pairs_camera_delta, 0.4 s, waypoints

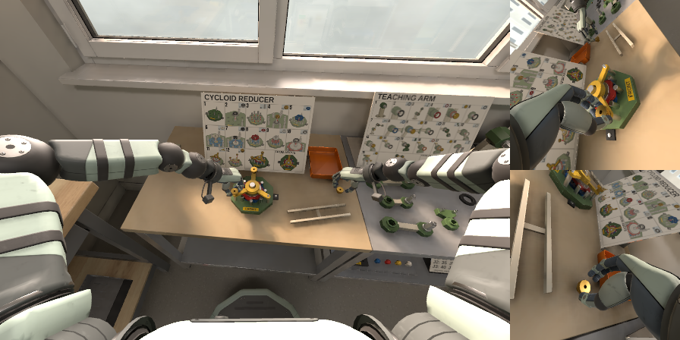R 328 66 724, 0 62 79, -77 -50 39, 30, tips 12 18 104, 20 60 106, 6 61 105, -8 33 56. L -74 70 666, 0 62 78, -88 37 -30, 15, tips 20 -25 104, 20 -56 105, 4 -49 103, -8 -34 49. Base. Head 0 52. Camera 645, 0 -62 -79

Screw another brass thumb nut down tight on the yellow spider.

R: rotation rx=+0.0 ry=+0.4 rz=+0.4 grip=+1 thumb thumb_x=+0 thumb_y=+0 thumb_z=+0 index index_x=+0 index_y=+0 index_z=+0 middle middle_x=+0 middle_y=+0 middle_z=+0 ring ring_x=+0 ring_y=+0 ring_z=-1 | L: position x=+2 y=-2 z=+1 rotation rx=+0.2 ry=+7.0 rz=+8.2 grip=-14 thumb thumb_x=-7 thumb_y=-30 thumb_z=-12 index index_x=-2 index_y=+20 index_z=-8 middle middle_x=+1 middle_y=+8 middle_z=-3 ring ring_x=+0 ring_y=-2 ring_z=-2 | base forward=+0 left=+0 turn_left=-0.1
